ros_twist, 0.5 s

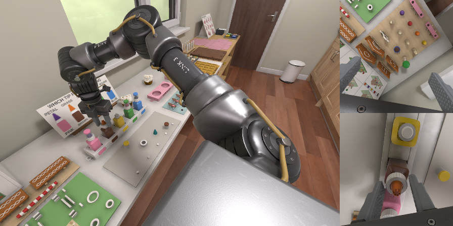R 599 -228 103, 0 0 -100, -85 -53 0, 40. L 421 321 332, 0 0 -100, -72 69 1, 110. Base. Camera 101 -66 553, 45 -59 -67, -79 -61 0

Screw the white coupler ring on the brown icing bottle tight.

right_twist: {linear: {x: 0.000, y: 0.000, z: 0.001}, angular: {x: 0.00, y: 0.00, z: 2.18}}
right_gripper: {position: 0.040}
left_twist: {linear: {x: 0.000, y: 0.000, z: 0.000}, angular: {x: 0.00, y: 0.00, z: 0.00}}
left_gripper: {position: 0.110}
cmd_vel: {linear: {x: 0.000, y: 0.000}, angular: {z: 0.000}}
